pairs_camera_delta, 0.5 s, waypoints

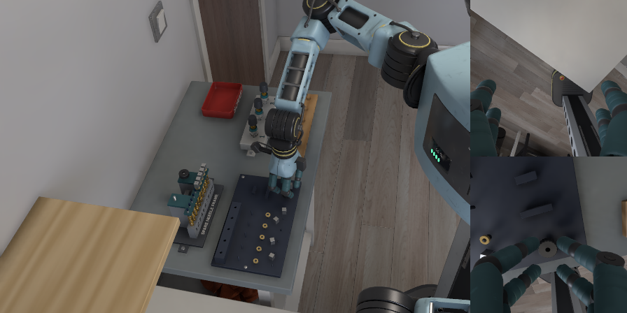R 133 77 1326, 12 67 73, 49 -68 55, 18, tips 19 -18 131, 19 17 131, -19 17 131, -19 -17 131. L 191 338 737, 11 67 73, -35 -66 66, 112, tips 19 66 131, 19 -66 131, -19 -66 131, -19 66 131. Base. Camera 1072, -11 -68 -73

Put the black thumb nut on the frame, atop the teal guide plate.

R: position x=+2 y=+14 z=+16 rotation rx=+0.0 ry=+0.1 rz=+0.0 grip=+1 thumb thumb_x=+0 thumb_y=+0 thumb_z=+0 index index_x=+0 index_y=+0 index_z=+0 middle middle_x=+0 middle_y=+0 middle_z=+0 ring ring_x=+0 ring_y=+0 ring_z=+0 | L: position x=+0 y=+0 z=+0 rotation rx=+0.0 ry=-0.1 rz=+0.0 | base forward=+0 left=+0 turn_left=+0.0
